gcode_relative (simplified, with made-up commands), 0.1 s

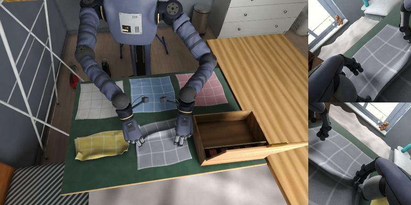R 700 121 14, -1 14 -99, 91 41 5, 0, tips 18 44 122, 24 58 125, 8 56 124, -10 43 56, -22 42 51. L 668 295 19, 4 -7 -100, -100 -6 -4, 57, tips 16 -6 122, 24 -78 125, 6 -78 125, -9 -40 66, -21 -39 60. Base. Camera 1029 219 799, -57 -5 -82, -10 100 0

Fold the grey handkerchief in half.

T2 G91 G1 X-0.2 Y1.0 Z0.8 A-0.3 B0.1 C0.0 S47.9
